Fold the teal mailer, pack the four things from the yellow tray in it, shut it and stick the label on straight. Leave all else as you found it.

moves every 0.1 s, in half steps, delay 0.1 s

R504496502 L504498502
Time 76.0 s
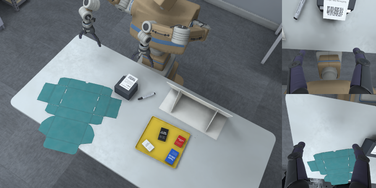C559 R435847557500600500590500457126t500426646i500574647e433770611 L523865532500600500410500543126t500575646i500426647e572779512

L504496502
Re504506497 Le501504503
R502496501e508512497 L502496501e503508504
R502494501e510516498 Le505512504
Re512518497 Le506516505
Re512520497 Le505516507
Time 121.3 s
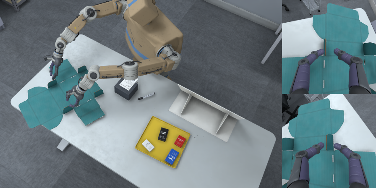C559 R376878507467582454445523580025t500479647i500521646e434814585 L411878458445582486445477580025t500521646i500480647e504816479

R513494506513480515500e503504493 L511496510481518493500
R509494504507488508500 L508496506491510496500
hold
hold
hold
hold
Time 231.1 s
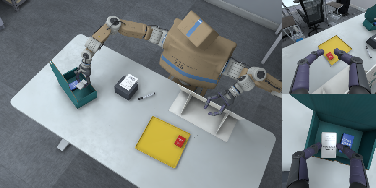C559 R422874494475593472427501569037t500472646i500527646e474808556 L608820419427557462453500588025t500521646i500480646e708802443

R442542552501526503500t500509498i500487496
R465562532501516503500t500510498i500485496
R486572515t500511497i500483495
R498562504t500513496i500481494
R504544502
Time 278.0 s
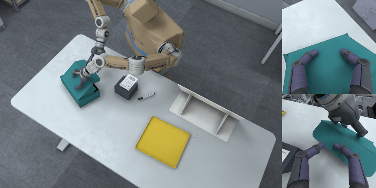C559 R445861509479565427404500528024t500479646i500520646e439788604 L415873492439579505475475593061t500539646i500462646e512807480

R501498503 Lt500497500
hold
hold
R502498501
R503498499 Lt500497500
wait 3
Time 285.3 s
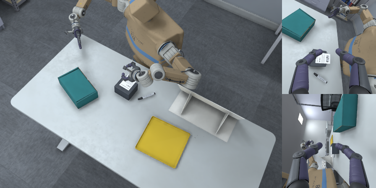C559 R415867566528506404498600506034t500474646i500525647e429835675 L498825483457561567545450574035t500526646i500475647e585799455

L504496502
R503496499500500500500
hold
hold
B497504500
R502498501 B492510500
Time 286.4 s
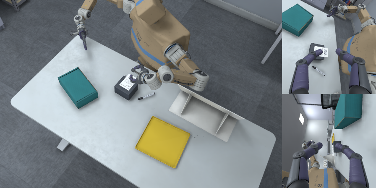C559 R429867561528506404498600505034t500474646i500525647e447835670 L513825478458561567545450574035t500526646i500475647e602799449

B465548500
B463551500
B461554499
B460555499
B460556500
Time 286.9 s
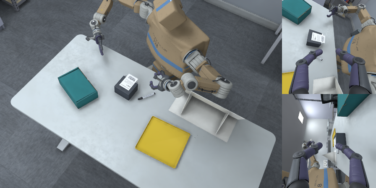C559 R461867551528506404498600505034t500474646i500525647e479835658 L544825468459561567545450574035t500526646i500475647e634799438

B461553500
B463551499
B465548499
L499498502 B468544500
B471539500
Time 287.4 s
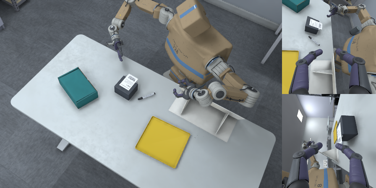C559 R493867539528506404498600506034t500474646i500525647e510835647 L576825456459561568546450573035t500526646i500475647e664799427

B475534500
B480527500
B487519500
B492512500
hold
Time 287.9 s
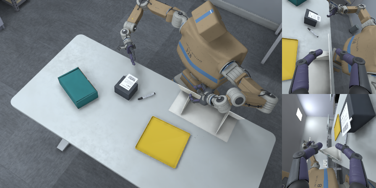C559 R510867533528506404498600506034t500474646i500525647e524835642 L593825450458561568546450573035t500526646i500475647e678799422

hold
hold
hold
hold
hold
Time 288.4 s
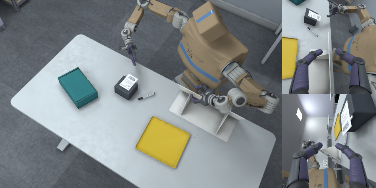C559 R511867533528506404498600506034t500474646i500525647e526835642 L594825450459561568546450573035t500526646i500475647e680799421

hold
L495516515
L489532532
L485540540
L485540541502498501500
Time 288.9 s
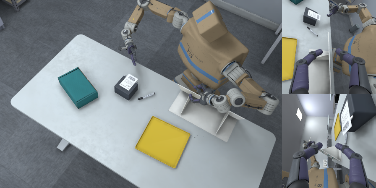C559 R511867533528506404498600506034t500474646i500525647e526835642 L592828453459561567545450573035t500526646i500475647e680801420

L480540541
L478536541t500495500i500505500
L481530535500500500500
L486522529i500505500
L495510515t500495500i500505500
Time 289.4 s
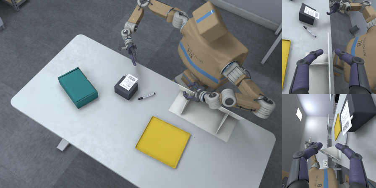C559 R511867533528506404498600506034t500474646i500525647e526835642 L587839463459561568545449573029t500523646i500478647e676805418

Li500505500
Lt500496500i500505500
Lt500496500i500506500
Lt500496500i500505500
Lt500496500i500506500
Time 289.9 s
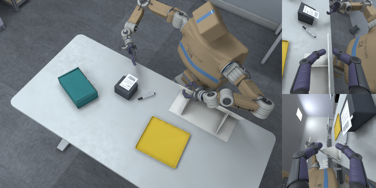C559 R511867533528506404498600506034t500474646i500525647e526835642 L586840465458561568545449573016t500517646i500485647e675805417

Lt500495500i500506500
Lt500495500i500506500
Lt500495500i500506500
Lt500495500i500501499
Lt500495500i500500499
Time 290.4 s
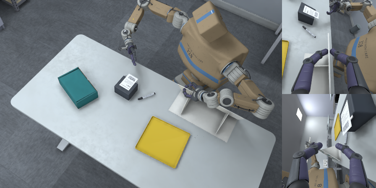C559 R511867533528506404498600506034t500474646i500525647e526835642 L586840465458561568545449573001t500509646i500492648e675805417

L499498502t500497498i500508496
L489498504t500494497i500515494
L478498505t500492495i500520491
L472498507t500491495i500518492
L471498508t500490495
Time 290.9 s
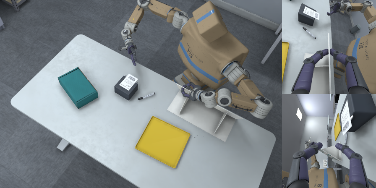C559 R511867533528506404498600506034t500474646i500525647e526835642 L581841466459561568545449573000t500508646i500494646e671804417

L471496508i500516493
L471496508
L471496506
L471496506
L472498507
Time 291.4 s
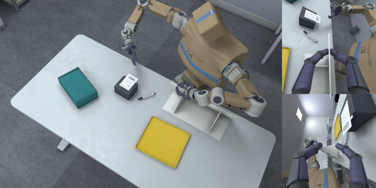C559 R511867533528506404498600506034t500474646i500525647e526835642 L573840468459561568545449573000t500508646i500494647e663802418

L477498507
L487498505
hold
hold
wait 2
L504496500
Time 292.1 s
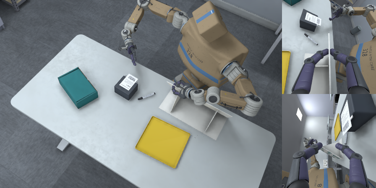C559 R511867533528506404498600506034t500474646i500525647e526835642 L569841469458561568545449574000t500509646i500494647e659801419

L506496496
hold
hold
hold
R501522489i500499500 Lt500492496i500512494
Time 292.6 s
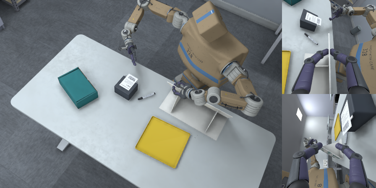C559 R511867533528506404498600506034t500474646i500525647e526835642 L570840468458561567545449574000t500508646i500494647e660801418

R500548478t500503499i500494498 Lt500497499i500504498
R498564468t500502500i500498500 L503496499t500501500i500499500
R496564462498500499500t500504499i500494498 Lt500503500i500497500
R495550451t500499501i500501501 Lt500505500i500496500
R493534441t500503500i500495499 L504496500t500516500i500483499
